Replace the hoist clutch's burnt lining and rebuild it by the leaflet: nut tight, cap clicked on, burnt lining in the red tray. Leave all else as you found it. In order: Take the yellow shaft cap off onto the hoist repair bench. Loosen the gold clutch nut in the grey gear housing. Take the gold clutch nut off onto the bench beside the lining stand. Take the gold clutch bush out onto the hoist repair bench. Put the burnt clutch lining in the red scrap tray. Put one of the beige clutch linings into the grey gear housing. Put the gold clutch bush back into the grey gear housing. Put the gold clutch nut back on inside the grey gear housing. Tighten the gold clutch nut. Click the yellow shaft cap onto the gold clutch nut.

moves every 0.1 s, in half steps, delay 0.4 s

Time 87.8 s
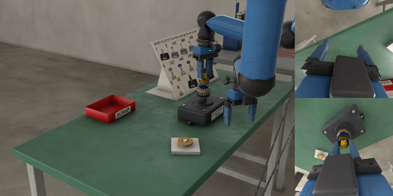C522 R556618603500600500585500552021e622564557 L585650561500600500405500468094e573579484

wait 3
R500496500
hold
hold
R502476501
R506458502
R520462504
R539478511
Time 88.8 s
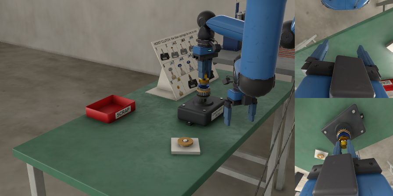C522 R556618603500600500585500552021e622564557 L585650561500600500405500467094e573579484

R564498524
R583516530500500500500
R588534532
R588546532 L499496502500500500497
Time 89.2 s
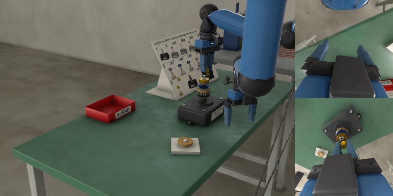C522 R562610605500600500585500552021e624566557 L585650561500600500405500467094e573579484

R585556531 L489480513
R579562529 L480458527500500500491
R573568527 L471438541
R569572526 L466422550500500500487
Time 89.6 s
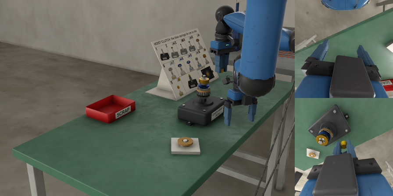C522 R580617612500600500585501552021e636571556 L585650562500600500405500467094e573579484

R566576524 L463416553
R560580522 L460418556498500499494
R552584520 L459420560
R543584517 L458424562499500502494
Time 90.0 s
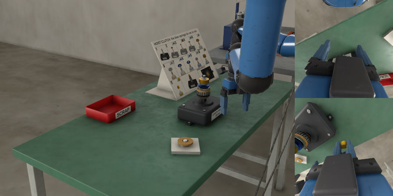C522 R598634618500600500585500552021e644574554 L578634572500600500405500467080e572578490

R528572511 L452432568
R513554504 L448444573500500500496
R504536501 L448462573
R500522500 L454482567
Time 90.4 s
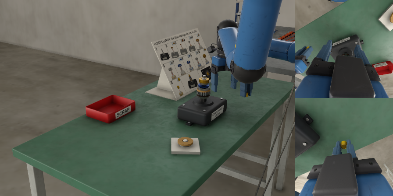C522 R610653622500600499586500552021e648574555 L569617585500600500405500467068e571574505

R498510499 L468504546
R499502497500500500525 L481518525
L492514510
L499504502502500501497
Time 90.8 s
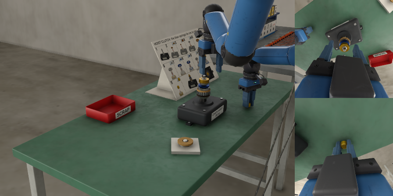C522 R611660623500600500585500552021e647574557 L559610599501600499405500467064e566566521

hold
hold
hold
hold
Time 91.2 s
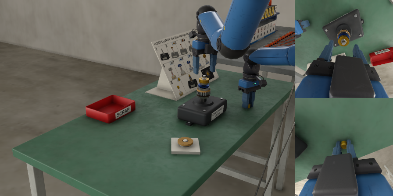C522 R610661623500600500585500552025e647573557 L556613603500600500405500467064e565564524

hold
hold
hold
R500476500 L501516498
R499452496500500500507 L501534498
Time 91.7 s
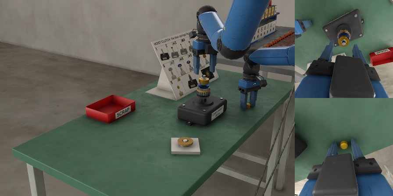C522 R610661623500600500585500552046e647573557 L556613603500600500405500467061e565564524

R495436477 L500536500
R492428455500500500513 L500530500
R488430435 L501522498
R483438418500500500507 L501516498
R480448409 L501508498
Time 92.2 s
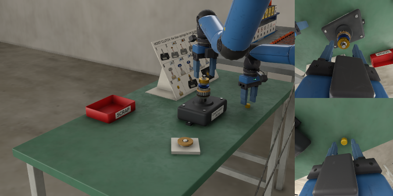C522 R610652621500600500585500552046e649575553 L556619603500600500405500467061e565564524

R481456405498500499506 L500502500
R479462404
R478466404498500499506
R479466404
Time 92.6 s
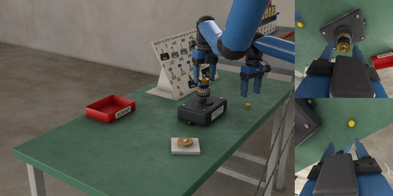C522 R606636601500600501585500552071e655579540 L556623603500600500405500467061e565564523

R481466411497500501503
R486472430
R489480452
R494490475
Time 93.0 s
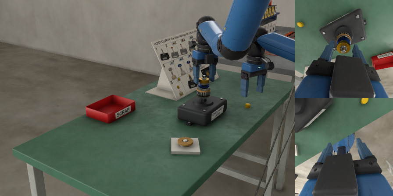C522 R602629583500600501586499552077e661580530 L556623603500600500405500467061e565564523

hold
hold
L500500500500500500460
L500498500500500500460
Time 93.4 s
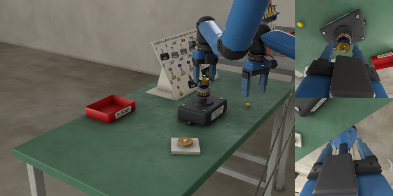C522 R599625572500600500586500552080e665580527 L556623603500600500405500467061e565564523

L500498500500500500460
hold
hold
hold
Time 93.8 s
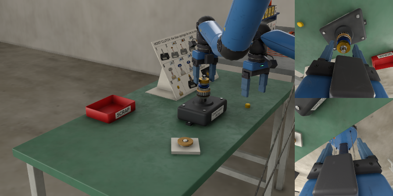C522 R599625572500600500586500552080e664580527 L556623603500600500405500467061e565564523

hold
hold
L501500498500500500460
L501500498499500502490
L501500498499500502490
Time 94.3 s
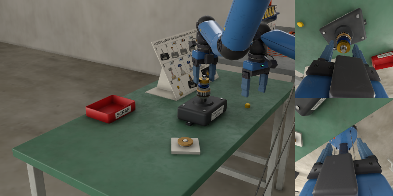C522 R599625572500600500586501552080e664580527 L556623603500600500405500467050e565564524

L501500498500500500490
hold
hold
hold
